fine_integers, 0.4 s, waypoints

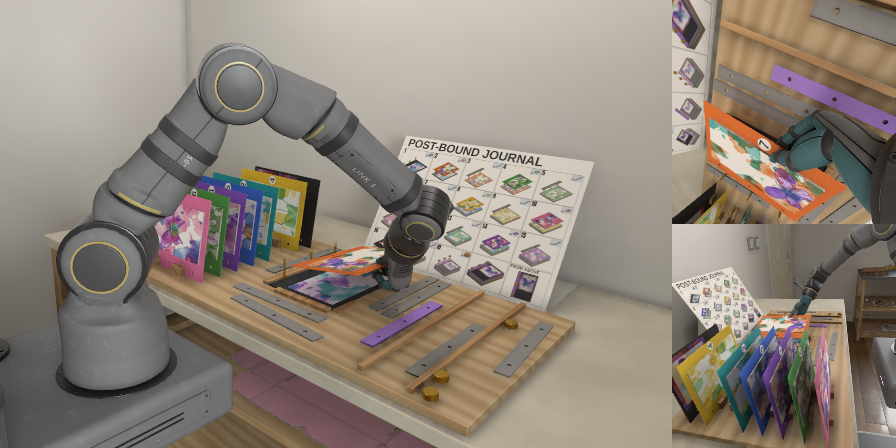R 493 -114 916, 45 87 -20, 1 -23 -97, 0, tips 13 35 104, 18 43 105, 3 43 105. Base. Camera -280 -631 1254, 75 60 -28, 64 -77 5
49294,-11431,91565,-17611,3230,-4335,0,1331,3523,10405,1783,4325,10458,253,4253,10486,0,0,0

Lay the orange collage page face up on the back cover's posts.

48871,-6847,91565,-17240,2779,-4509,0,1795,6718,8505,1560,2373,9341,424,3131,9800,33,-16,-3
